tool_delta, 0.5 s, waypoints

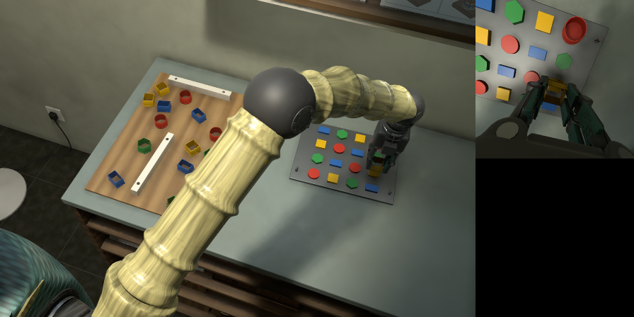R 408 1018 701, 0 100 0, 96 1 -28, 35. Base. Camera 1091, 1 82 57, 100 -1 0

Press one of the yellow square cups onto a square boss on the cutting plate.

R499502501500500500498 B500500500
